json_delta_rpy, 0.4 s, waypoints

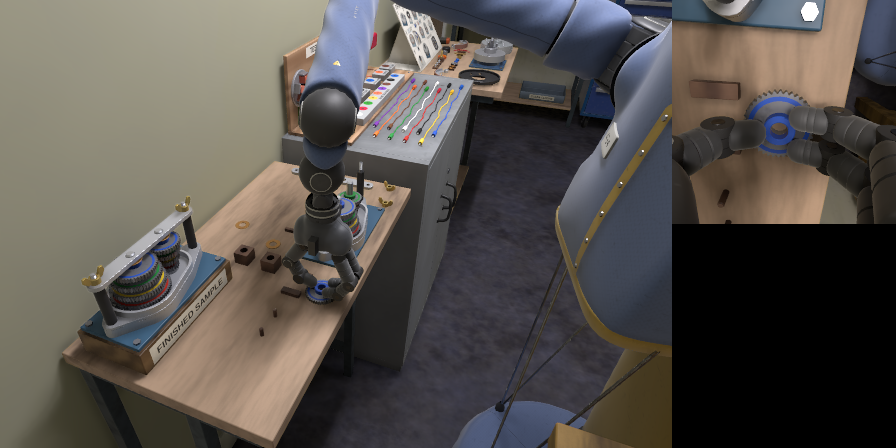R 619 65 14, 0 1 -100, -98 20 0, 17, tips 0 -26 159, 15 13 161, -15 14 161. Base. Camera 468 725 656, 15 -80 -58, -98 -19 0

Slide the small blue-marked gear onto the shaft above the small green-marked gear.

{"arm": {"position": {"x": -0.1, "y": -0.2, "z": 4.6}, "grip": 0.01, "thumb": {"thumb_x": 0.0, "thumb_y": 16.5, "thumb_z": -8.1}, "index": {"index_x": 0.0, "index_y": -12.4, "index_z": -7.8}, "middle": {"middle_x": 0.0, "middle_y": -11.1, "middle_z": -6.9}}}
